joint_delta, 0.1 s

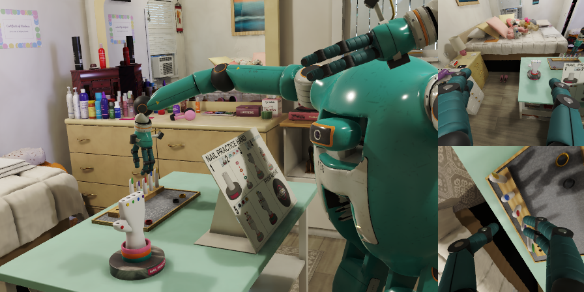R joints 77 84 -99 46 -67 61 51, 450 -720 128, 8 -19 -98, -27 94 -21, 42, tips 0 -30 145, 12 29 147, -12 29 147. L joints 24 81 42 139 -79 68 -74, 355 230 509, 73 -57 -37, -65 -74 -15, 126, tips 0 75 145, 12 -74 147, -12 -74 147. Torso joints 476. Base. Camera 799 849 564, -38 -90 -23, -92 40 -5

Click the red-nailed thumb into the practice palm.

R489495501498503489501493t500505500i500494500m500494500 L500501499500500499500500 B500500500
